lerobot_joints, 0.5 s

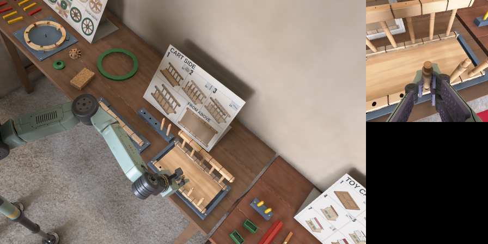R joints 30 104 91 82 121 88 -87, 568 -625 86, 64 -30 -71, -43 -90 0, 10. Torso joints 541. Base. Camera 128 -698 1213, 50 17 -85, 56 -81 17
{"j1.pos": 29.6, "j2.pos": 104.0, "j3.pos": 91.0, "j4.pos": 82.1, "j5.pos": 120.8, "j6.pos": 87.9, "j7.pos": -86.9, "grip.pos": 8, "t1.pos": 541.3, "forward.pos": 0.0, "left.pos": 0.0, "turn_left.pos": 0.0}

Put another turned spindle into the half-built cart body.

{"j1.pos": 29.5, "j2.pos": 103.5, "j3.pos": 91.4, "j4.pos": 82.4, "j5.pos": 121.2, "j6.pos": 87.8, "j7.pos": -87.3, "grip.pos": 0, "t1.pos": 541.4, "forward.pos": 0.0, "left.pos": -0.1, "turn_left.pos": 0.0}
